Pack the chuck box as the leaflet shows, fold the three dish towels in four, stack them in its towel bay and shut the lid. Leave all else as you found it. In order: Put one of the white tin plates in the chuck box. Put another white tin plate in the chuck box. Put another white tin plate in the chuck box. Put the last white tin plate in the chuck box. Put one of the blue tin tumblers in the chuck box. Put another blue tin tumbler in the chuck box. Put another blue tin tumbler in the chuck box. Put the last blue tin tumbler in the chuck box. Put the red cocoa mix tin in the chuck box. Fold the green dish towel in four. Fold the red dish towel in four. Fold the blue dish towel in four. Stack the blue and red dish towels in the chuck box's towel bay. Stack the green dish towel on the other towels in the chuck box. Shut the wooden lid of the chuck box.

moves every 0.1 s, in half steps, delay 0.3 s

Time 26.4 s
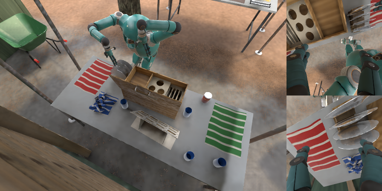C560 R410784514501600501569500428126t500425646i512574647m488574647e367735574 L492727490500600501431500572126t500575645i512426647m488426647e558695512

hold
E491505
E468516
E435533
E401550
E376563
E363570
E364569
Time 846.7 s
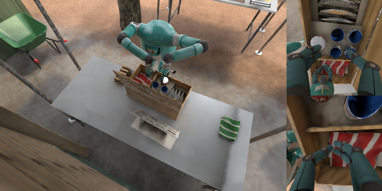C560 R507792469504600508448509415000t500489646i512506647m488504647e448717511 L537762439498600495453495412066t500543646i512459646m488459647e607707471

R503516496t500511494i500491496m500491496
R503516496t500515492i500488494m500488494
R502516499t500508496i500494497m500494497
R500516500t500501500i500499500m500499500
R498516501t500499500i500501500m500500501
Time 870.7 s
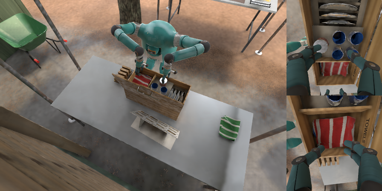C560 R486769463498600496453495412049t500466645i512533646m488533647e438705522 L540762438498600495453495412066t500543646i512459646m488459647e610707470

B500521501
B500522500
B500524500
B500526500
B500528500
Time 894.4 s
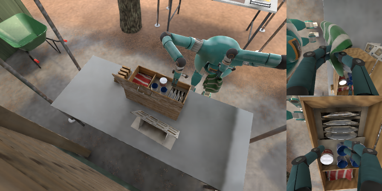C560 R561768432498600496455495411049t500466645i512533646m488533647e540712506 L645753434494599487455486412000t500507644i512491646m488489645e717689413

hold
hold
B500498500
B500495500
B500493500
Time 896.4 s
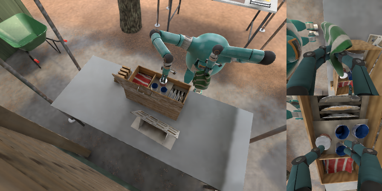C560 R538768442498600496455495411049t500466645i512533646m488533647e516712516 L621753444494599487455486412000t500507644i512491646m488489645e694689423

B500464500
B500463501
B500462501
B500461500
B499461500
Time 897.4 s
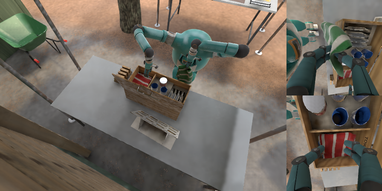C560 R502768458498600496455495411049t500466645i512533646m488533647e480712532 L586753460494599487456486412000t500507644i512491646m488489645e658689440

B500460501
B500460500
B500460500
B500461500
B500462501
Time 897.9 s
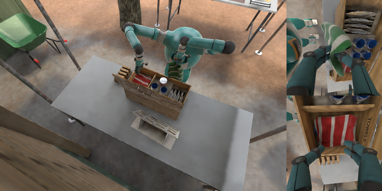C560 R482768467498600496455495411049t500466645i512533646m488533647e460712541 L566753469494599487456486411000t500507644i512491646m488489645e638689449

B500462501
B500463501
B500465500
B500466500
B500467500
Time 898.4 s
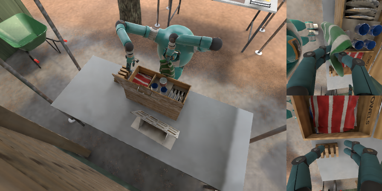C560 R463768475498600496455495411049t500466645i512533646m488533647e441712549 L547753478494599487456486411000t500507644i512491646m488489645e619689458

B500468500
B500470500
B500472501
B500473501
B500475500
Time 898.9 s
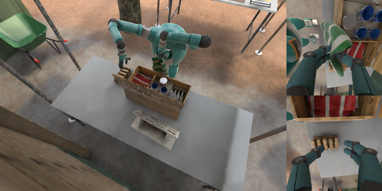C560 R446768482498600496455495411049t500466645i512533646m488533647e424712556 L530753485494599487456486411000t500507644i512491646m488489645e602689465

B500477500
B500479500
B500481500
B500483500
B500486501
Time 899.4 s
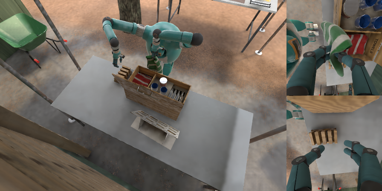C560 R433768488498600496456495411049t500466645i512533646m488533647e411712562 L517753491494599487456486411000t500507644i512491646m488489645e589689471

B500488501
B500490500
B500492500
B500494500
B500496500
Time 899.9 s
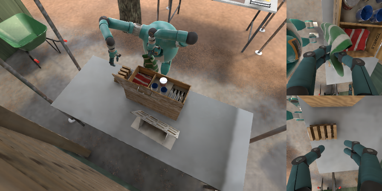C560 R426768491498600496456495410049t500466645i512533646m488533647e403712565 L509753494494599487456486411000t500507644i512491646m488489645e582689474

hold
hold
hold
hold
hold
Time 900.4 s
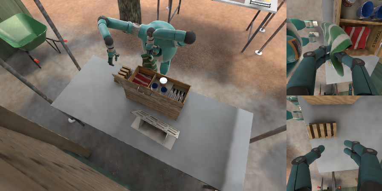C560 R423768492498600496456495410049t500466645i512533646m488533647e400712566 L506753495494599487456486411000t500507644i512491646m488489645e579689475

hold
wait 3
L489510485502500499500
L478520468504502498500
L473526462
L473526462502502499500
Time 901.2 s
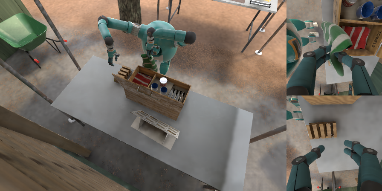C560 R423768492498600496456495410049t500466645i512533646m488533647e401712566 L506753495494599487456486411000t500507644i512491646m488489645e579689475

L473524462502502499500
L473524464504502498500
L475524463504502498500
L475526463502502499500
L477526462502502499500
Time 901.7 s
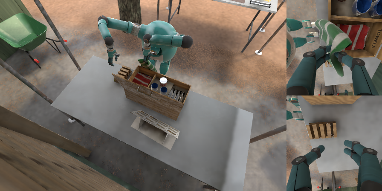C560 R423768492498600496456495410049t500466645i512533646m488533647e400712566 L499760485496599491454490412000t500507644i512491646m488489645e574695471

L477526462502500499500
L479528461502500499500
L479528461502500499500
L479528461502500499500e482518493
L480528463502500499500
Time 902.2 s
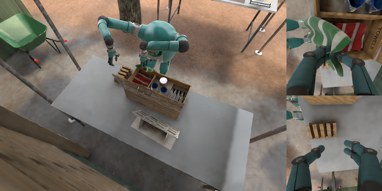C560 R423768492498600496456495410049t500466645i512533646m488533647e401712566 L493767475497600494453493412000t500507644i512491646m488489645e568701467

L480528463502500499500
L480528463502500499500
L480530463
L480534465
L481534467
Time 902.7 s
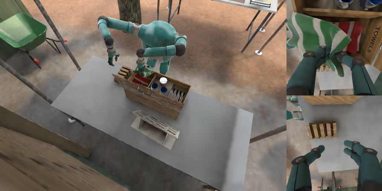C560 R423768492498600496456495410049t500466645i512533646m488533647e400712566 L487774464498600496453496412000t500507644i512491646m488489645e562707464

L481536467
L482536469
L483538470
L484540472499500503500
L485542476497500503500
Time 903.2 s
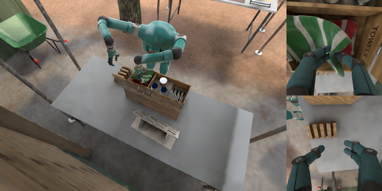C560 R423768492498600496456495410049t500466645i512533646m488533647e400712566 L482784455499600497453496412000t500507644i512491646m488489645e557715462

L487544480494500502500
L489542481
L493528488
L498508496498500501500
hold
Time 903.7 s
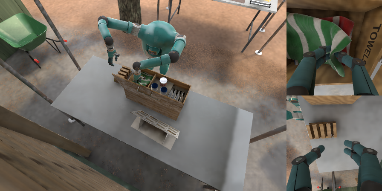C560 R423768492498600496456495410049t500466645i512533646m488533647e400712566 L478795448497600494453494412000t500507644i512491646m488489645e552722461

L500498500
hold
L496504495494500502500
L494506492487500506500
L493508488484500509500
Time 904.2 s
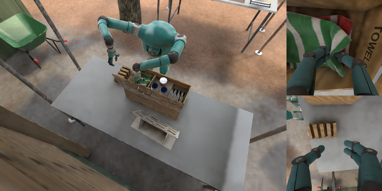C560 R423768492498600496456495410049t500466645i512533646m488533647e400712566 L477797447497600493453493412000t500507644i512491646m488489645e551724461

L492506486484500509500
L496504491489500505500
L498502496m500509497
hold
hold
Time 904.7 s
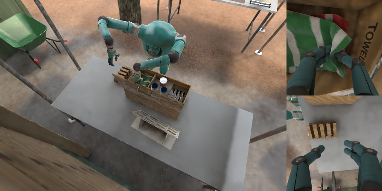C560 R423768492498600496456495410049t500466645i512533646m488533647e400712566 L475799444492598482454480414000t500507644i512491646m488489645e552723461

L500500500498500501500
L500498500t500492496i500508497m500506498e502490504
L500496500496500502500t500503499i500499499m500498500
L500496500t500512501i500491500m500492501
L499492498498500501500t500514501i500489500m500490501
L498484496499500503500t500512502i500490501
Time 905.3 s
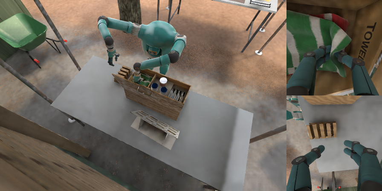C560 R423768492498600496456495410049t500466645i512533646m488533647e401712566 L475799444491598480454478414000t500507644i512491646m488489645e552722461

L498478496t500506501
L498474496498500501500m500499500
L498472494
L499470494
L506458498504500498500
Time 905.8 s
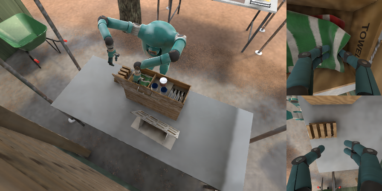C560 R423768492498600496456495410049t500466645i512533646m488533647e401712566 L475795443489597479454476414023t500521645i512480646m488480646e553720461

L511444506507500497500
L519436514510500493500
L524436520512500493500
L531438530513500494500
L539446535515500494500
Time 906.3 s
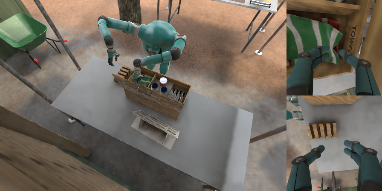C560 R423768492498600496456495410049t500466645i512533646m488533647e401712566 L476785443490598480454478414024t500522646i512480647m488480646e555715462

L541448539516500491500
L537454536514500492500
L523470523509500496500
hold
hold
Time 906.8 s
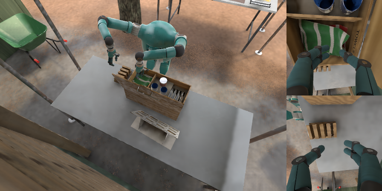C560 R423768492498600496456495410049t500466645i512533646m488533647e401712566 L485769452497600493453492412024t500522646i512480647m488480646e561709464

L500502500
hold
L500502500t500496500i500504500m500504500
L492514497496500502500t500495500i500505500m500505500
L485528496494500502500t500495500
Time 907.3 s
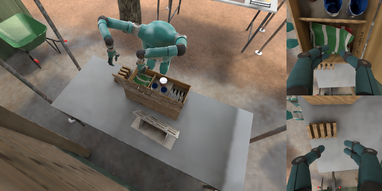C560 R423768492498600496456495410049t500466645i512533646m488533647e401712566 L488765455498600497453497412024t500522646i512480647m488480646e563707464

L482536495494500502500t500495500i500505500m500505500
L482536495493500503500t500495500i500505500m500505500e485506500
L482534495493500503500t500495500i500505500m500505500
L482532495493500503500t500495500i500505500m500505500
L482534495493500503500t500495500i500505500m500505500
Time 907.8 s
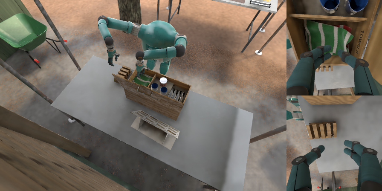C560 R423768492498600496456495410049t500466645i512533646m488533647e401712566 L485771454497600493453493412013t500515646i512485647m488485647e562709464

L483536496493500503500t500495500i500505500m500505500
L483536496494500502500t500495500i500505500m500505500
L484534494494500502500t500498499i500502499m500502499
L487532495495500504500t500493497i500505498m500505498
L492530497495500504500t500488494i500509496m500509496
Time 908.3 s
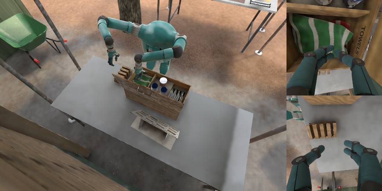C560 R423768492498600496456495410049t500466645i512533646m488533647e401712566 L480781452494599486453485413000t500508646i512492647m488492647e558711463

L495530498494500502500t500485492i500512495m500512495
L495530498494500502500t500489494i500509496m500509496
L495530498496500502500t500496499i500503499m500503499
L494528496496500502500t500501500i500499500m500500501
L492524492496500502500
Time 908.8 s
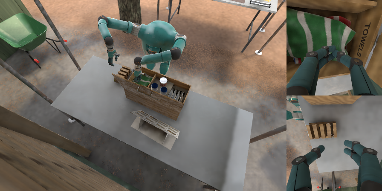C560 R423768492498600496456495410049t500466645i512533646m488533647e401712566 L478789451492598482454480414000t500503644i512497645m488497645e555715463

L493518490
L493514488496500502500t500498500i500501500m500501499
L494514487t500498500
L494514487
L494514487499500503500t500496499i500503499m500503499
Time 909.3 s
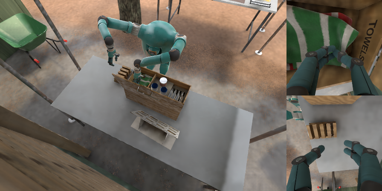C560 R423768492498600496456495410049t500466645i512533646m488533647e401712566 L476795449491597479454477414000t500505644i512495646m488496647e553718462

L493512488t500491495i500508496m500508496
L493512490498500501500t500486492i500512494m500512494
L494512492i500511495
L496512491
L496514491
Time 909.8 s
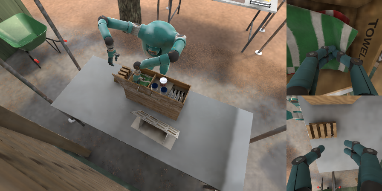C560 R423768492498600496456495410049t500466645i512533646m488533647e401712566 L474799445489597477454475415000t500503644i512496646m488496646e552721461

L497514493
L498508496498500501500
Lm500510496
hold
hold
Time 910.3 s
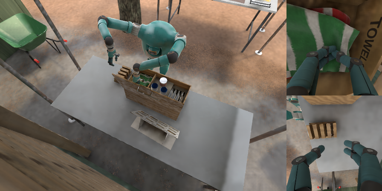C560 R423768492498600496456495410049t500466645i512533646m488533647e401712566 L473802443490597477454475415000t500502643i512498645m488497645e550724461

hold
L503490503502500499500
L505476507e504480505
L507462512504500498500
L512454517506500498500
L518446523507500497500
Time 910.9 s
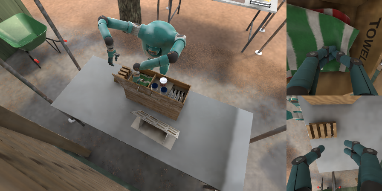C560 R423768492498600496456495410049t500466645i512533646m488533647e401712566 L473801444490597477454475415000t500502643i512498645m488498646e550723461

L525440526511500495500
L525436528511500495500
L523440529510500493500t500489494
L514462518
hold
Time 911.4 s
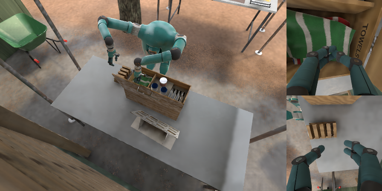C560 R423768492498600496456495410049t500466645i512533646m488533647e401712566 L478787449492598483454482413000t500502643i512498645m488498646e555716462

Lt500494497i500505498m500505497
Lt500501500i500499500m500499500
Lt500501500
Lt500501500i500499500
L508492508502500499500t500509503i500491503m500492503
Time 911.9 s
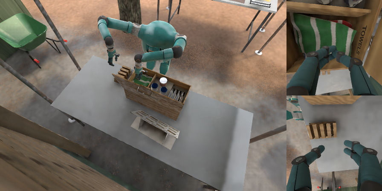C560 R423768492498600496456495410049t500466645i512533646m488533647e400712566 L481780453494599487453486413000t500502644i512497645m488497646e558712463

L519482518506500498500t500532506i500473506m500473505
L526474526507500497500t500552503i500447502m500447502
L527474527507500497500t500547500i500454500
L525474526506500498500t500535496i500466497m500466497
L525474526507500497500i500482496m500482496
L525474526507500497500t500508498
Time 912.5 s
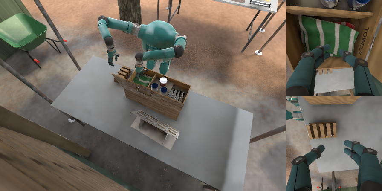C560 R423768492498600496456495410049t500466645i512533646m488533647e401712566 L484777456496599490453489412039t500530650i512473651m488473651e560710463

L525474526507500497500
L519482518
L508492508
hold
hold
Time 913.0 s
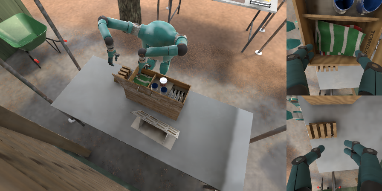C560 R423768492498600496456495410049t500466645i512533646m488533647e401712566 L491770464498600496453496412109t500564646i512438647m488438647e566706464

L499524498502500499500e493504499
L497548497504500498500
L496558495
L495556493502500499500
L496556495502500499500
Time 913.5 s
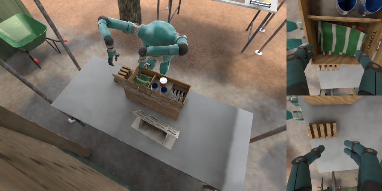C560 R423768492498600496456495410049t500466645i512533646m488533647e401712566 L492771465499600497453497412110t500564646i512437647m488437647e567706464

L494556496502500499500
L494552496502500499500
L496546495502500499500
L499538498
L500534500
